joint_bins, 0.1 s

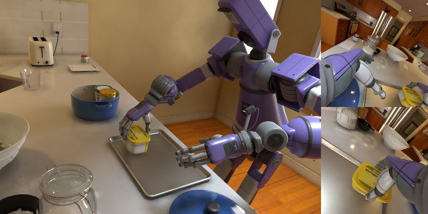R joints 67 21 -46 99 23 -92 46, 562 -67 79, 0 0 -100, 100 1 0, 83, tips 15 -2 124, 21 98 125, 4 95 126, -13 97 122. L joints 73 82 -64 115 72 -18 81, 525 239 193, 29 -81 -50, -94 -34 0, 96, tips 15 12 123, 21 -106 124, 4 -106 125, -13 -107 122. Torso joints 488. Camera 954 746 588, -48 -79 -39, -87 47 11

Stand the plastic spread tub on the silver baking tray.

126 128 127 128 127 130 128 182 128 128 128 128 128 128 128 128 128 128 128 128 128 128 128 128 128 128 128 255 128 128 128 128 128 128 128 128 128 128 128 128 128
